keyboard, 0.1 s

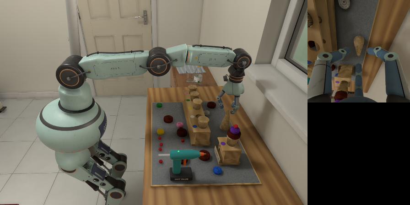R 356 594 829, -1 100 0, 93 1 -36, 50, tips 0 -33 147, 28 16 147, -29 16 146. Base. Camera 1487, -2 56 83, 100 3 0

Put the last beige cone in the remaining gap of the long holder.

> f8 l1
